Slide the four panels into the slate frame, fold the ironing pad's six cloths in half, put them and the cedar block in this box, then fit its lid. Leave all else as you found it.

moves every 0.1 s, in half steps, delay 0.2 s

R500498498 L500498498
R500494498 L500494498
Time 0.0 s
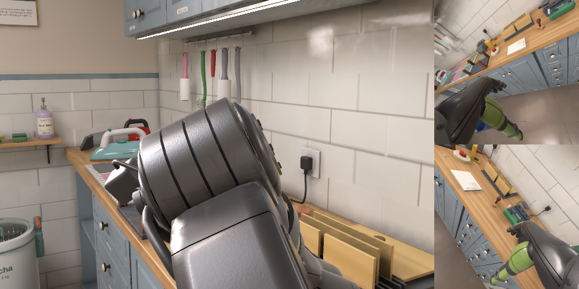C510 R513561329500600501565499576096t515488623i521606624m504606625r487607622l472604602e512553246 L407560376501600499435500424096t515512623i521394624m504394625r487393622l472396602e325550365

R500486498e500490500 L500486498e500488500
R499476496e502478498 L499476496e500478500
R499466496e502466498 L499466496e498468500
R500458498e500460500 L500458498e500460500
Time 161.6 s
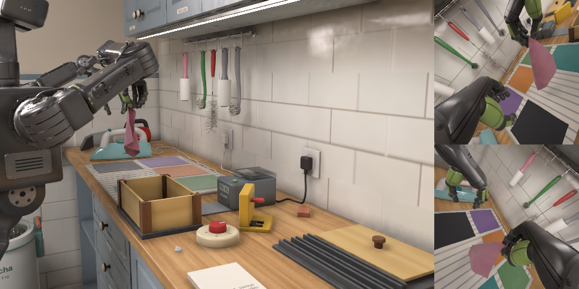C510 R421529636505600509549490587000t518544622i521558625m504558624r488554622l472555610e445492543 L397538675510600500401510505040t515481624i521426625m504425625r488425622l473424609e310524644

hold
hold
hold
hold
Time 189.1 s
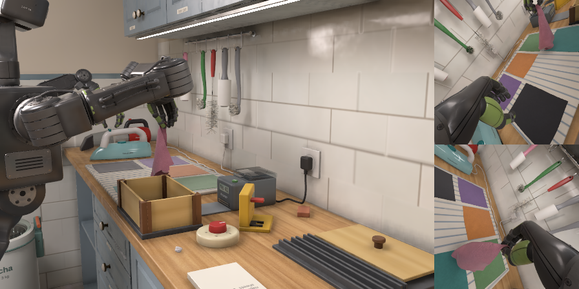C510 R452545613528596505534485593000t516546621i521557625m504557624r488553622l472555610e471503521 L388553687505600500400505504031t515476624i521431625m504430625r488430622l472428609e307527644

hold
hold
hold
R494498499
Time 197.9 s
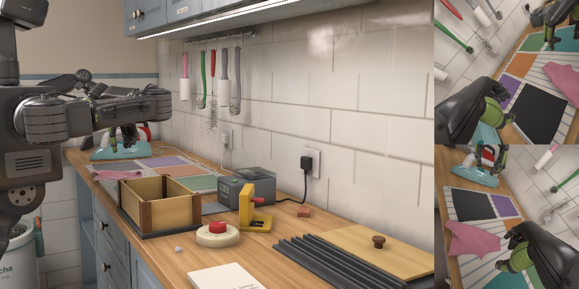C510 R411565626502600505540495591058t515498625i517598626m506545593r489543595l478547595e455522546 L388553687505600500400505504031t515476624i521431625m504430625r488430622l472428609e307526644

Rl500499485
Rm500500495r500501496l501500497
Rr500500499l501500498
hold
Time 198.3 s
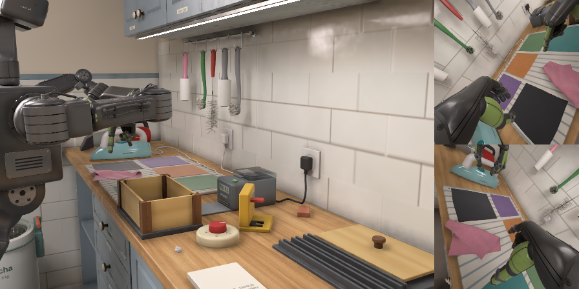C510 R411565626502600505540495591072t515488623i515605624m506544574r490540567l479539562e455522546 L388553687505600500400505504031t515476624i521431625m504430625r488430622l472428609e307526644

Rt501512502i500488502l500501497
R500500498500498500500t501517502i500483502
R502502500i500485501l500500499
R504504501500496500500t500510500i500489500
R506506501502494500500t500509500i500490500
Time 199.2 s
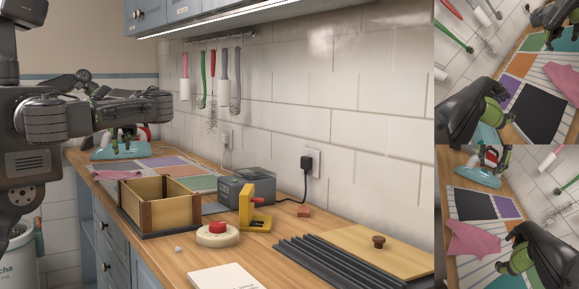C510 R412567627502600505534495594030t516515625i515576626m506544574r490540566l479539560e457524545 L388553687505600500400505504031t515476624i521431625m504430625r488430622l472428609e307526644

R509508505500492500500t500500499i500497499
R509508505500490500500t500505499i501492499m500500499r500500499l500500499
R509508503500490500500i499498500m500500501l501500500
R509508503500492500500m500500501l501500500
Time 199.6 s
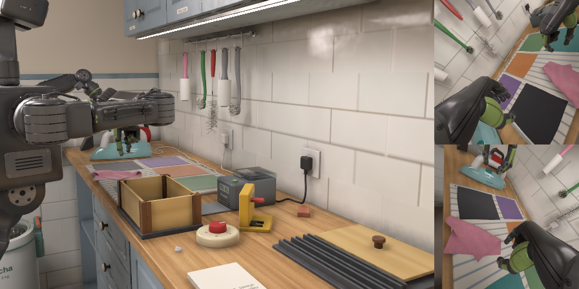C510 R414570629502600505527495596020t515521624i516567625m506544574r490540566l479539559e458525544 L388553687505600500400505504031t515476624i521431625m504430625r488430622l472428609e307526644

R507510505500492502500t499500500i500501500l500500501
R507510505500490502500t500507499i501492498m500500498r500501499l500500499
R509508505500490500500t500499500i500501500m500500499r500500501l499500500
R509508505502490500500t501507499i501495499m500500499r500500499l500500499
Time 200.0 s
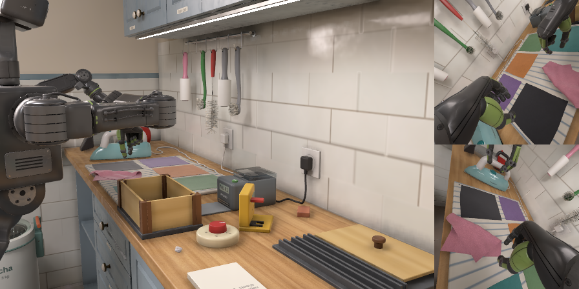C510 R416573631501600504520496598011t515527623i516562624m506543573r490540565l479539559e459527543 L388553687505600500400505504031t515476624i521431625m504430625r488430622l472428609e307526644

R509508505502490500500t499499501i499505501m500500501r500500501l500500501
R509508505500492500500
R509510505500492500500t500497501
R507510503500490500500t500499500
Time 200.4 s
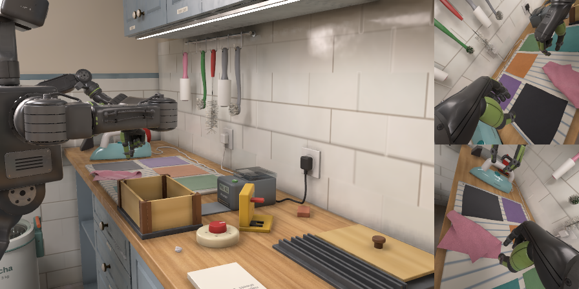C510 R418574633501600505514495599013t515527624i515566625m506543574r490540566l478539560e459529542 L388553687505600500400505504031t515476624i521431625m504430625r488430622l472428609e307526644

R509508503500490500500
R509508505500492500500
R507510505500492500500
R507512503500492500500
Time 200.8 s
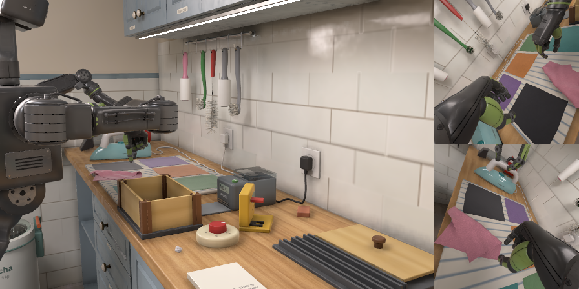C510 R420577634500600504507496600014t515526624i515567625m506544574r490540566l478539560e460530542 L388553687505600500400505504031t515476624i521431625m504430625r488430622l472428609e307526644

R505514503500492500500
R507516503500494500500
R504518501502494500500
R504518499502496500500
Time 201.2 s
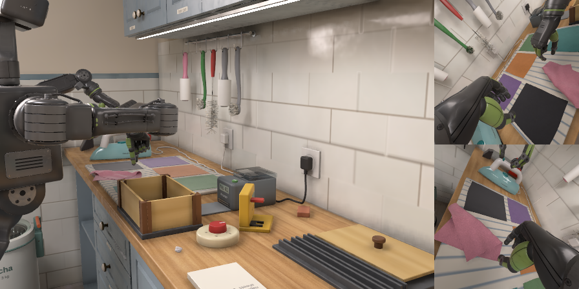C510 R421581636500600504501496600014t515526624i515567625m506544574r490540566l478539560e459532542 L388553687505600500400505504031t515476624i521431625m504430625r488430622l472428609e307526644

R504522499500496500500
R504522499500496500500
R502520500500496500500
R502516500
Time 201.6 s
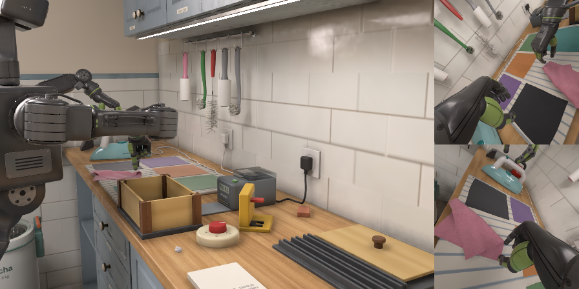C510 R422586636500600504498496600014t515526624i515567625m506544574r490540566l478539560e459535542 L388553687505600500400505504031t515476624i521431625m504430625r488430622l472428609e307526644

R502510498
R502506498
hold
R497498496500498502500
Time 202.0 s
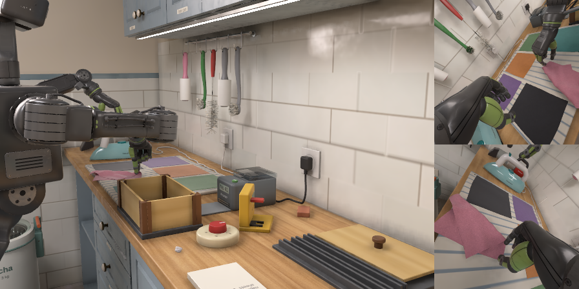C510 R423589637500600504497496600014t515526624i515567625m506544574r490540566l478539560e459537542 L388553687505600500400505504031t515476624i521431625m504430625r488430622l472428609e307526644

hold
hold
R502500498
R502502498
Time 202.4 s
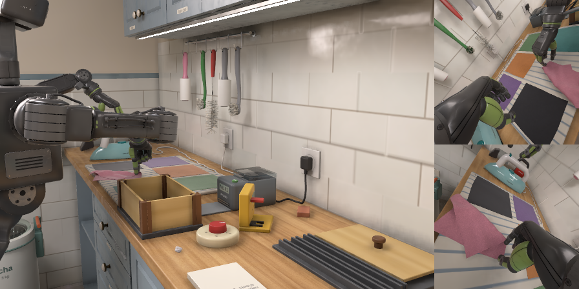C510 R423589637499600504496496600014t515526624i515567625m506544574r490540566l478539560e459537542 L388553687505600500400505504031t515476624i521431625m504430625r488430622l472428609e307526644

R500506498
R498508498502500498500
R500508498
R500506498
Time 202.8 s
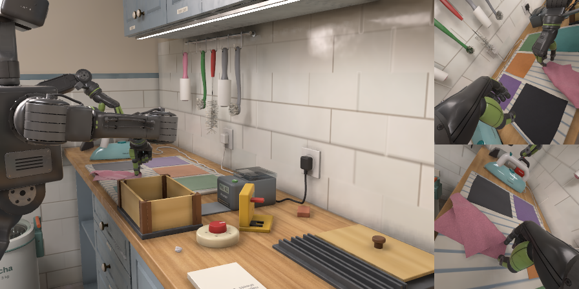C510 R423591637500600504496496600014t515526624i515567625m506544574r490540566l478539560e459538542 L388553687505600500400505504031t515476624i521431625m504430625r488430622l472428609e307526644

R500506498500502500500
R500504498
R500502498
hold
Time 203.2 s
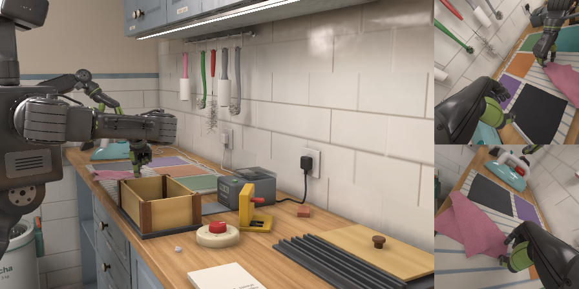C510 R423592637500600504496496600014t515526624i515567625m506544574r490540566l478539560e458539542 L388553687505600500400505504031t515476624i521431625m504430625r488430622l472428609e307526644

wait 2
R499498496
R499502496
R501504496
R502504498
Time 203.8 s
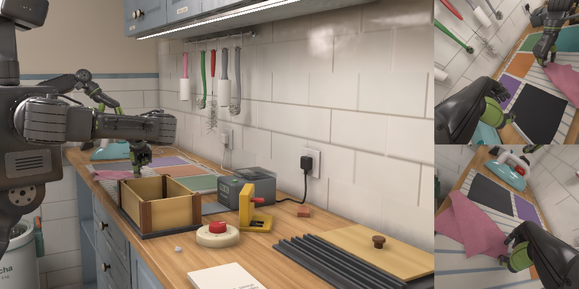C510 R423593637500600505496495600014t515526624i515567625m506544574r490540566l478539560e458539542 L388553687505600500400505504031t515476624i521431625m504430625r488430622l472428609e307526644

R500506498
hold
hold
hold
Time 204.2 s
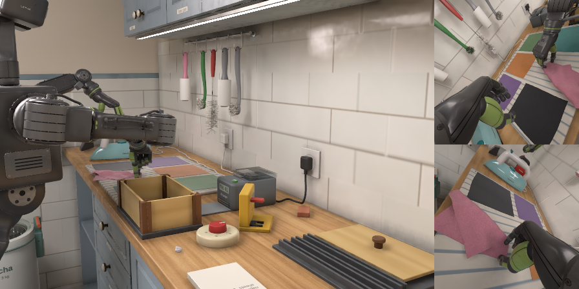C510 R423593637500600504497496600014t515526624i515567625m506544574r490540566l478539560e458539542 L388553687505600500400505504031t515476624i521431625m504430625r488430622l472428609e307526644

Rt501503500i501497500l500500499
Rt501512497i501489497m500500498r500500497l500500498
R501504496t502520495i502482495m500500497l501500497
Rt502521494i502483494m500500497r500500497
Rm500500497r500500497l501501497
R499502496t501510497i501492497m500500497r500500497
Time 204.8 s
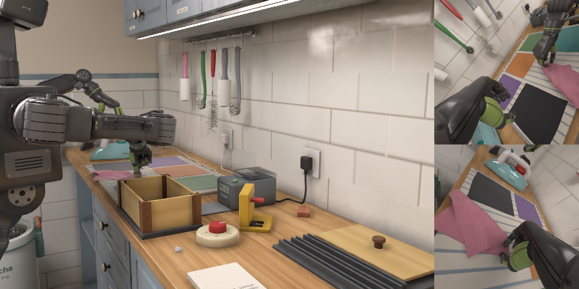C510 R423593637500600504497496600000t516538622i517555622m506544572r490540564l479539558e458539542 L388553687505600500400505504031t515476624i521431625m504430625r488430622l472428609e307526644

Rt501506499i501495499m500500497r500500497l500500498
R499504496t500503500i500497500m500500497r500500497l500500498
Rt500501500i500499500m500500497l500501498
Rt500500501i500500501m500500497r500501498l500501498
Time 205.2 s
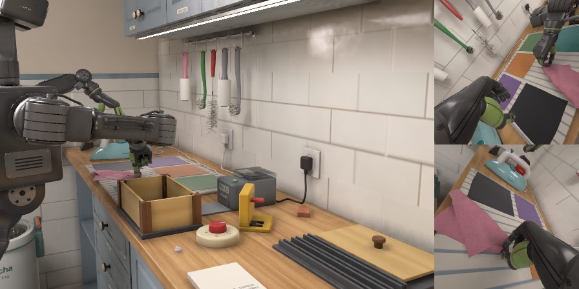C510 R423593637500600505497495600000t515539622i517555623m507544568r490540560l479540555e458539542 L388553687505600500400505504031t515476624i521431625m504430625r488430622l472428609e307526644

Rt500499501i500501501m500500499l500500499
Rt500497501i499503501m500500502r500500502l500500502
Rt500495501i499504501m500500508r500499506l501499506
Rt500494502i499504502l500499505
Rt500499501i500499500m500500505r499500505l500499504
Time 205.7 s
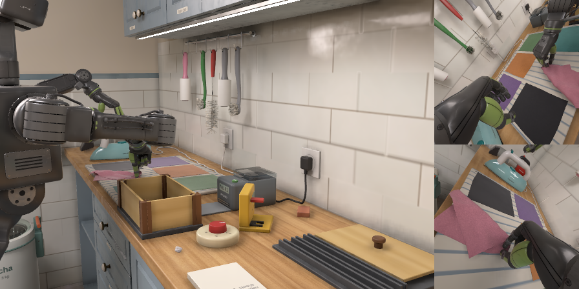C510 R422593637500600505496495600000t516538623i516558624m507543569r491540561l479540555e458539542 L388553687505600500400505504031t515476624i521431625m504430625r488430622l472428609e307526644

Rt500508498i501492497m499500500r499501501l500500501
Rt501515495i502485494m500500497r500500497l501500497
Rt501511496i502490496r500500497l501501497
R502504498t501514494i502487495m500500497r500500497
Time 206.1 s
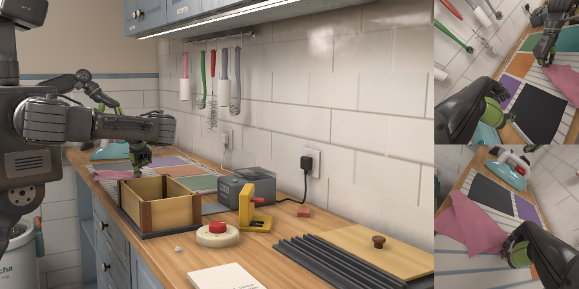C510 R422593637500600505496495600000t516540623i516554623m506544572r490540564l479539559e458539542 L388553687505600500400505504031t515476624i521431625m504430625r488430622l472428609e307526644

Rt502516494i503486494m500500497r500500497l500500498
Rm500500497l500500498
Ri502486494m500500497r500501497l500500498
Ri501488495m500500497l500501498
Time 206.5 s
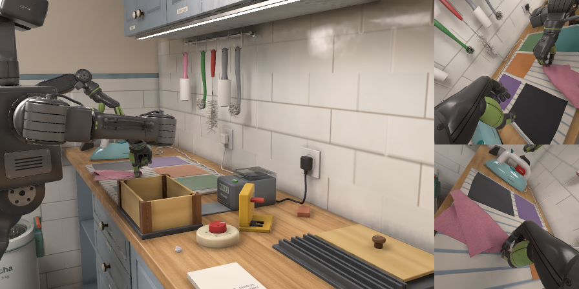C510 R423593637500600504496496600000t516543622i519551623m506544568r490540560l479540554e458539542 L388553687505600500400505504031t515476624i521431625m504430625r488430622l472428609e307526644

Rt502514494m500500497r500501498l500501498
Rm500500497r500501498l500501498
Rt502515494i501486494m500501498
Rr500501499l500501499
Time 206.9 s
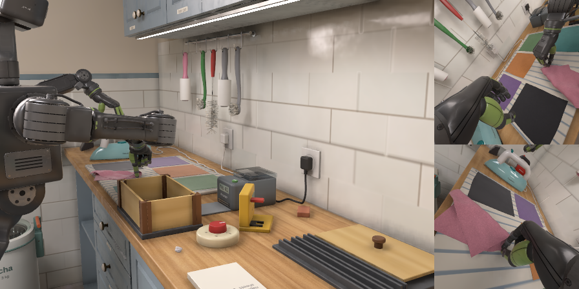C510 R423593637500600505497495600000t515543622i519552623m507544564r490541557l478541552e458539542 L388553687505600500400505504031t515476624i521431625m504430625r488430622l472428609e307526644

R499504496i500486493r499501499
Ri500486493r499501499
hold
Rr500501500
